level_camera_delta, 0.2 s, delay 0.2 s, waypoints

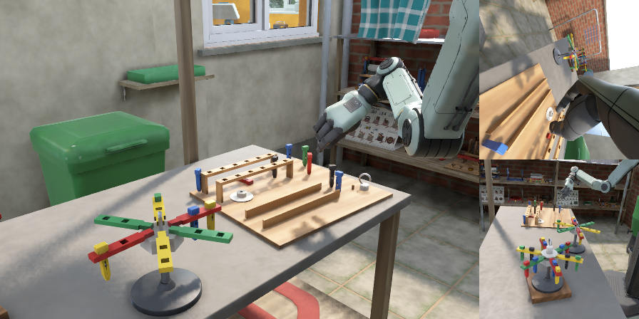R 237 390 1171, -40 82 41, -72 -1 -69, 11, tips 19 35 149, 21 77 150, 8 52 89, -13 48 80. Base. Camera 582, -1 34 94, 100 2 0

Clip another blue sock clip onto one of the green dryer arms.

R554548550501494499499t500500500i500500501m500500500r500500500 B500500501
